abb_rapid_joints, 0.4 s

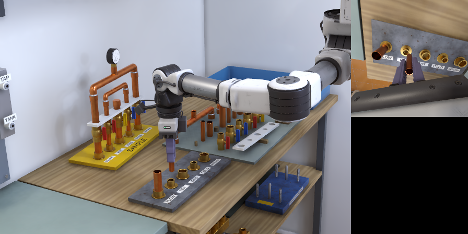R joints -91 86 93 107 94 88 139, 625 293 101, 0 0 -100, 42 -91 0, 14. Torso joints 682. Base. Camera -157 1541 756, 49 -80 -34, -86 -51 -4
MoveAbsJ [-90.8,86.2,92.7,106.8,94.1,88.4,139.0], vmax, fine, tool0;
g_MoveTo 14.2;
Set_torso [681.9];
Set_base [0.0,0.0,0.0];

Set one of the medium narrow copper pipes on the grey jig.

MoveAbsJ [-91.5,85.8,93.6,105.8,94.9,87.7,140.6], vmax, fine, tool0;
g_MoveTo 0.0;
